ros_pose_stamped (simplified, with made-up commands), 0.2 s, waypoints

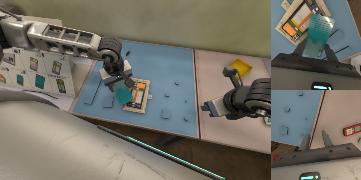R 361 -167 93, 30 5 -95, 62 -77 15, 40. L 333 194 55, 4 0 -100, -74 67 -3, 63. Base. Head 22 60. Camera 102 25 501, 46 19 -87, 38 -93 0
right_pose: {position: {x: 0.3609, y: -0.1673, z: 0.0932}, orientation: {x: 0.927, y: 0.341, z: 0.152, w: 0.027}}
right_gripper: {position: 0.0400}
left_pose: {position: {x: 0.3334, y: 0.1939, z: 0.0546}, orientation: {x: -0.405, y: 0.914, z: -0.007, w: 0.018}}
left_gripper: {position: 0.0629}
base: {forward: 0.0000, left: 0.0000, turn_left: 0.000}
head: {pan: 0.384, tilt: 1.047}

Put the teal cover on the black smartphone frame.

right_pose: {position: {x: 0.3611, y: -0.1671, z: 0.0930}, orientation: {x: 0.927, y: 0.341, z: 0.152, w: 0.027}}
left_pose: {position: {x: 0.3456, y: 0.1680, z: 0.0491}, orientation: {x: -0.162, y: 0.987, z: -0.003, w: 0.008}}
left_gripper: {position: 0.0580}
base: {forward: -0.0005, left: 0.0000, turn_left: 0.000}
head: {pan: 0.382, tilt: 1.046}
